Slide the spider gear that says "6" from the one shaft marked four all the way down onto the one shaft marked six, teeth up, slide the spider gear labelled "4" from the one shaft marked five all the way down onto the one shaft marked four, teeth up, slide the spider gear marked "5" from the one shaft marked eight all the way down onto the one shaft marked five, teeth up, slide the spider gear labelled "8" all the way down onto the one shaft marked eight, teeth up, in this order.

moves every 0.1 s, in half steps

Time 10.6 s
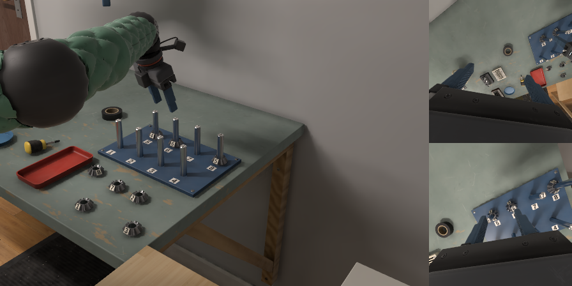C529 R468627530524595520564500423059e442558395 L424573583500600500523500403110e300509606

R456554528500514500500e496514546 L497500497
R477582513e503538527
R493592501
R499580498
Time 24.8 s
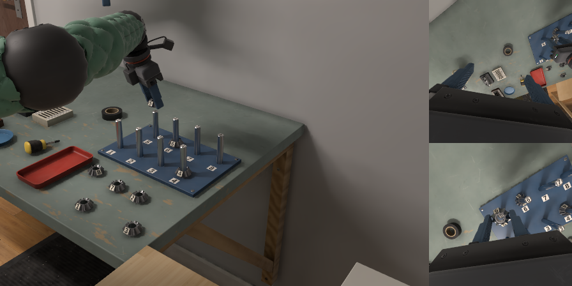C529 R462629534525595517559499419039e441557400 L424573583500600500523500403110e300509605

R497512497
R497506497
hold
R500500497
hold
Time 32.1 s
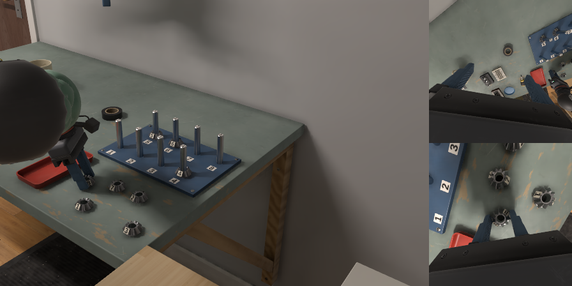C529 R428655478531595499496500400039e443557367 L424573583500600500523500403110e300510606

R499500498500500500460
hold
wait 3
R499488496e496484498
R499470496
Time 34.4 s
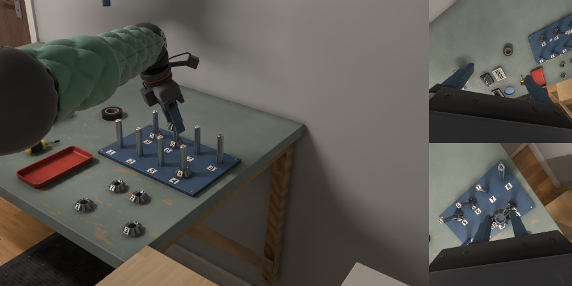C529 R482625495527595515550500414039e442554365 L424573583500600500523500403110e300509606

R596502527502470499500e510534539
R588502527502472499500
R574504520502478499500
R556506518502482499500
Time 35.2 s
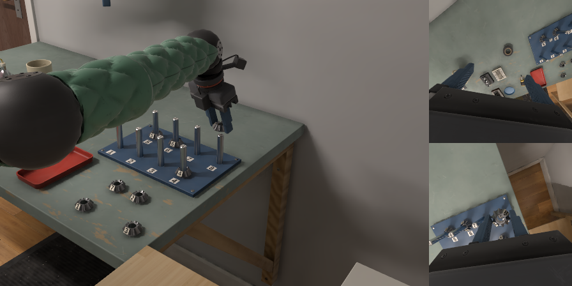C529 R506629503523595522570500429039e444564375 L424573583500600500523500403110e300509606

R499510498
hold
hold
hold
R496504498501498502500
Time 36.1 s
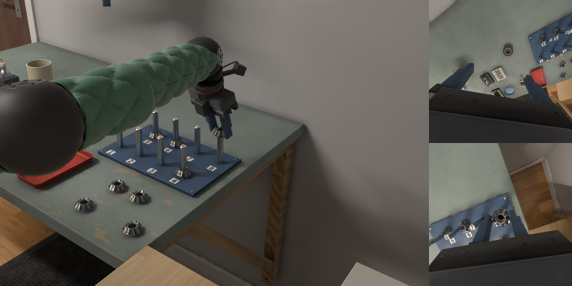C529 R506633503522595523571500429039e445566375 L424573583500600500523500403110e300509606

R499528498
R497546497
R497558497
R497564497e503526513
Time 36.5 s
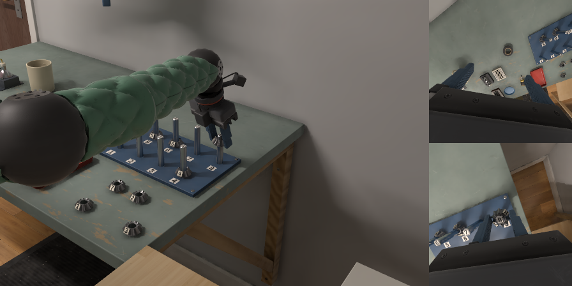C529 R506641503522595523571501429039e445571375 L424573583500600500523500403110e300509606

R497564497
R496546498
R497532497
R497520497
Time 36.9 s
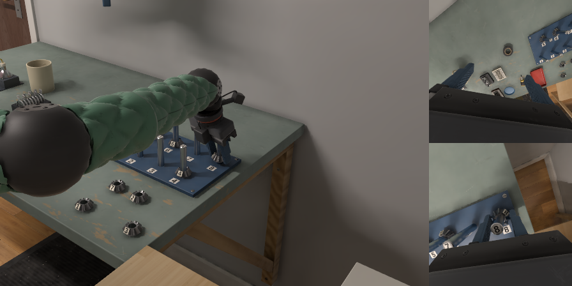C529 R506651503522595523571500429039e445575376 L424573583500600500523500403110e300509606

R497514497
hold
hold
R497502497498500501520
hold
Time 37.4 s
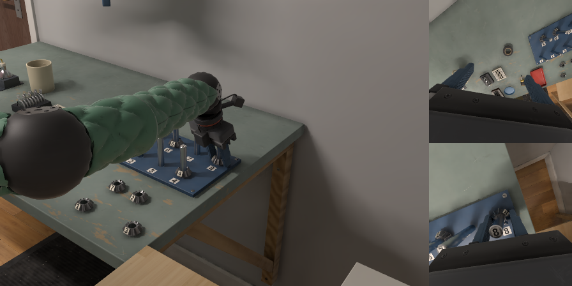C529 R506653503522595523571500429039e446576377 L424573583500600500523500403110e300509606

hold
hold
R500500497
R500492497
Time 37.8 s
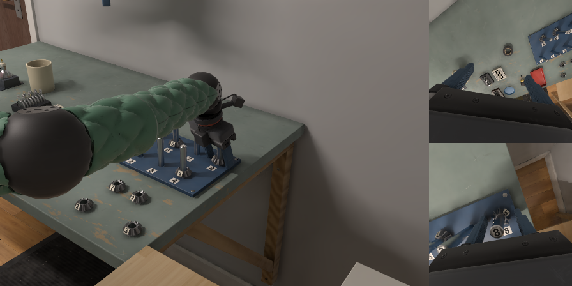C529 R506653503522595522571500429059e445576377 L424573583500600500523500403110e300509606

R499478498
R499452498
R497432497
R497416497
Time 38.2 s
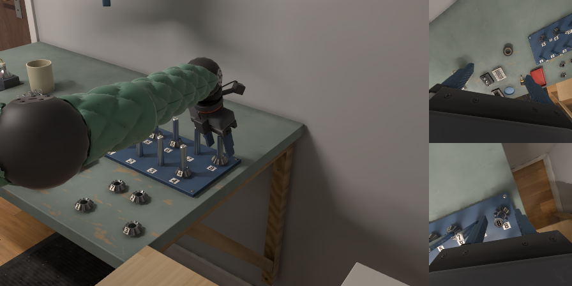C529 R506642503522595522571500429059e445572376 L424573583500600500523500403110e300509606

R499406498
R499410498
R499420498e493458504
R499436498
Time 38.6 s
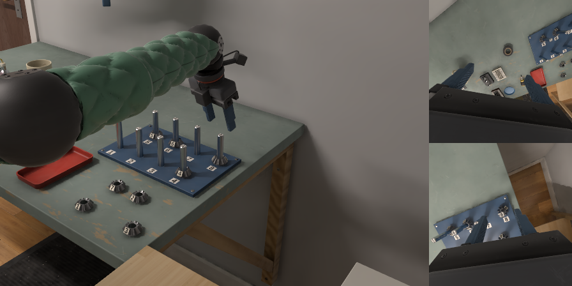C529 R506624503522595522571500429059e444563375 L424573583500600500523500403110e300509606

R499448498
R497468497
R499480498
R499492498
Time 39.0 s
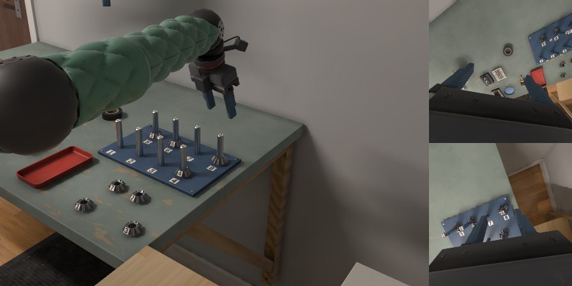C529 R506618503522595522571500429059e443559375 L424573583500600500523500403110e300509606

hold
R499500496
hold
hold
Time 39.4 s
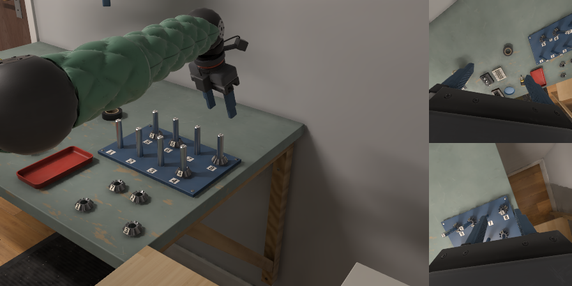C529 R506618503522595522571500429059e443559375 L424573583500600500523500403110e300509606

hold
hold
hold
hold
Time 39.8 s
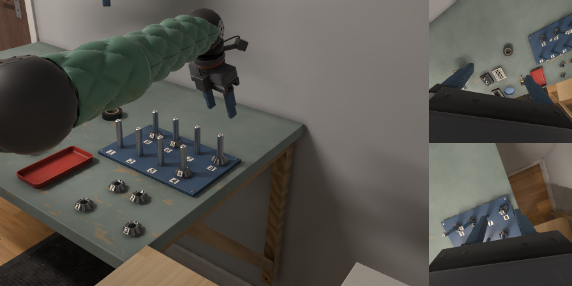C529 R506618503522595522571500429059e443559375 L424573583500600500523500403110e300510606

hold
hold
hold
hold
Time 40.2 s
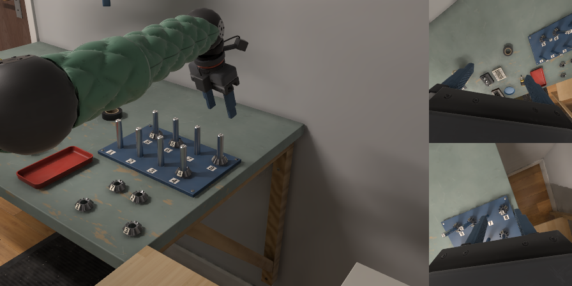C529 R506618503522595522571500429059e443559375 L424573583500600500523500403110e300510606

done
